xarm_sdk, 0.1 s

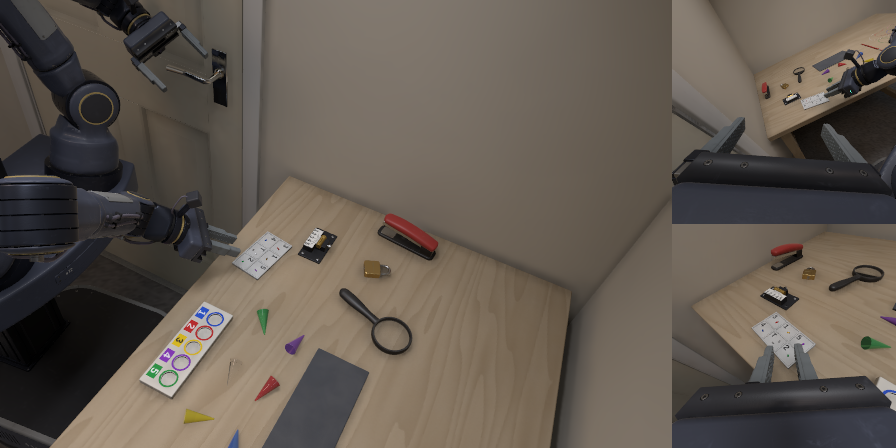R 450 91 60, 66 49 -57, 60 -80 0, 29. L 217 336 286, 88 -24 -42, -41 -81 -41, 110. Camera 780 -573 880, -12 70 -70, 95 30 13
right.set_servo_cartesian([449.8, 91.1, 59.9, -179.9, -55.3, 36.6])
right.set_gripper_position(220)
left.set_servo_cartesian([217.0, 336.2, 286.2, -135.7, -54.4, -65.4])
left.set_gripper_position(850)

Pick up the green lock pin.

right.set_servo_cartesian([455.6, 90.8, 46.6, -180.1, -56.3, 36.4])
right.set_gripper_position(66)
left.set_servo_cartesian([216.8, 336.2, 286.3, -135.6, -54.4, -65.5])
